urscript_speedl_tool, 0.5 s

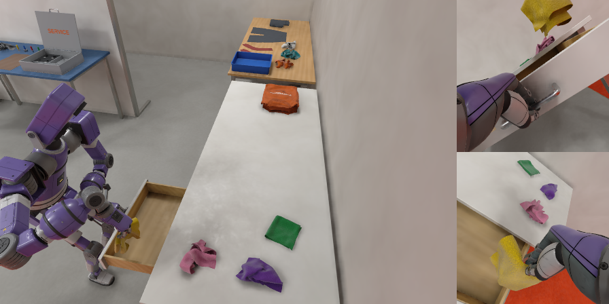R -422 979 621, -26 96 6, 94 26 -23, 0, tips 14 36 125, 21 49 125, 8 52 126, -13 47 122. L -561 1245 854, 46 88 -8, -87 47 16, 0, tips 15 -43 122, 23 -56 127, 3 -46 124, -12 -52 121. Base. Camera 1956, 1 66 75, 100 -2 0

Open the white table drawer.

speedl(in_tool([0.000, 0.000, 0.000, 0.00, 0.00, 0.00]), a=5) # right
rq_move(255) # right
set_thumb([0.000, 0.000, 0.000]) # right
set_index([0.000, 0.000, 0.000]) # right
set_middle([0.000, 0.000, 0.000]) # right
set_ring([0.000, 0.000, 0.000]) # right
speedl(in_tool([0.001, -0.001, 0.001, 0.21, 0.00, 0.00]), a=5) # left
rq_move(198) # left
set_thumb([0.002, 0.032, 0.004]) # left
set_index([-0.002, -0.027, -0.005]) # left
set_middle([-0.002, -0.040, 0.002]) # left
set_ring([-0.002, -0.032, 0.003]) # left
set_base([0.000, 0.000, 0.000])
